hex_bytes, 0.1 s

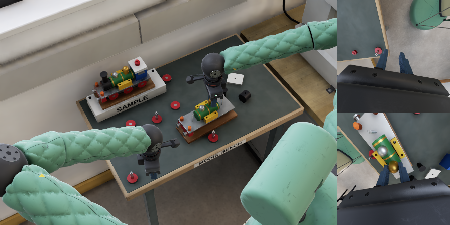R 113 1420 1077, 2 100 0, -22 0 97, 26. L -109 1379 752, 0 100 1, 12 1 -99, 31. Base. Camera 1552, -3 81 59, 100 4 0

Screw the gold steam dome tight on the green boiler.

7FD7FD8028057FBA87DB1800800800800800800B84800800800
